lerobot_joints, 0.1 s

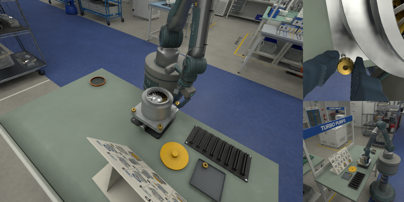R joints -57 24 134 -7 30 -108, 232 282 123, -2 -15 -99, -15 -98 15, 24. Torso joints 241. Base. Camera 740 572 647, -53 -49 -69, -74 66 10
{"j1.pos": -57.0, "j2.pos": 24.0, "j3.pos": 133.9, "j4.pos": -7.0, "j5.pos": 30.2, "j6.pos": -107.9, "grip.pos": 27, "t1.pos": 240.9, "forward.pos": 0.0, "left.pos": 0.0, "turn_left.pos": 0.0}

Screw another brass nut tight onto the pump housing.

{"j1.pos": -56.8, "j2.pos": 25.3, "j3.pos": 133.7, "j4.pos": -7.3, "j5.pos": 29.2, "j6.pos": -107.8, "grip.pos": 0, "t1.pos": 240.9, "forward.pos": 0.1, "left.pos": -0.1, "turn_left.pos": 0.0}
